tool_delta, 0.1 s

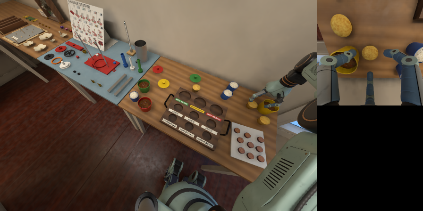R 594 530 328, 0 100 -1, -50 1 87, 74, tips 0 -45 147, 39 22 147, -39 22 147. Base. Camera 613, 0 88 48, 100 0 0

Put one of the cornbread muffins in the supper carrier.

R498500521500500500501t500500500i500500500m500500500 B500500500
